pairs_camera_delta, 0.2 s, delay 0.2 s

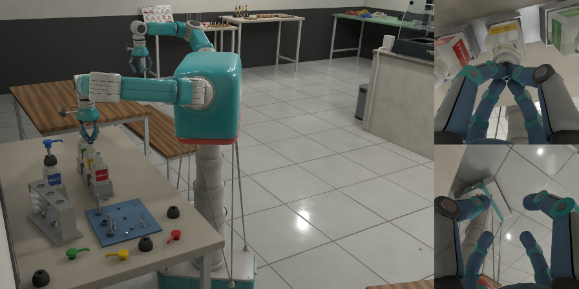R -390 -380 2220, -1 92 39, 96 -10 27, 49, tips 0 -31 123, 31 0 123, 0 31 123, -31 0 123. L -487 -25 1659, -2 92 38, -88 -20 43, 7, tips 0 10 122, 10 0 123, 0 -11 123, -10 0 122. Base. Camera 825, 2 -92 -39

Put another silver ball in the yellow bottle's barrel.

R: position x=+0 y=+0 z=+0 rotation rx=+0.0 ry=+0.0 rz=+0.1 grip=-1 thumb thumb_x=+0 thumb_y=+0 thumb_z=+0 index index_x=+0 index_y=+0 index_z=+0 middle middle_x=+0 middle_y=-1 middle_z=+0 ring ring_x=+1 ring_y=+0 ring_z=+0 | L: position x=+0 y=+5 z=+2 rotation rx=+0.1 ry=+0.0 rz=+0.1 grip=-7 thumb thumb_x=+0 thumb_y=-9 thumb_z=-5 index index_x=-14 index_y=+0 index_z=-8 middle middle_x=+0 middle_y=+14 middle_z=-8 ring ring_x=+14 ring_y=+0 ring_z=-8 | base forward=+0 left=+0 turn_left=+0.0
